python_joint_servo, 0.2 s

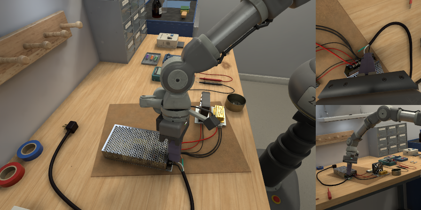R joints 19 70 0 60 25 49 21, 668 -140 942, 16 28 -95, 80 52 29, 0. Torso joints 267. Camera 835 38 1360, -39 -61 -69, -84 55 -1
arm.servo_j([0.324, 1.220, 0.000, 1.054, 0.439, 0.849, 0.362])
arm.gripper.move(0.000)
torso.move(0.267)

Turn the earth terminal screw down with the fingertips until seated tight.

arm.servo_j([0.355, 1.341, 0.063, 0.791, 0.293, 1.135, 0.000])
